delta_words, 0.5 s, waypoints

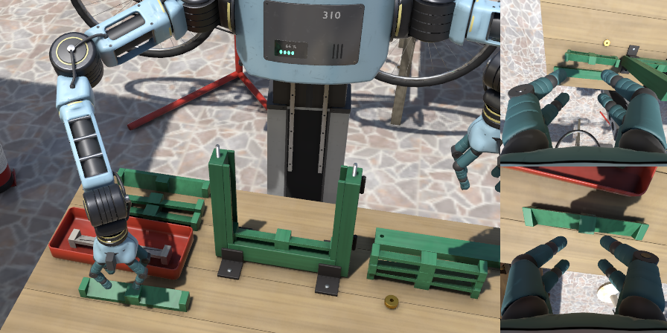R -278 1120 838, 0 100 1, 100 0 -3, 41, tips 18 -29 131, 19 29 131, -19 29 131, -19 -29 131. L 396 846 844, 0 100 -1, -99 0 11, 43, tips 19 29 131, 19 -29 131, -19 -29 131, -19 29 131. Base. Camera 1987, -1 69 72, 100 2 0

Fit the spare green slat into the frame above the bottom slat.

R right 3 down 75 near 10 tipnear 1 cw 8 open 1i500500500m500499500r500501500 L right 0 tipaway 0t500500500i500500500m500500500r500500500 B500500500
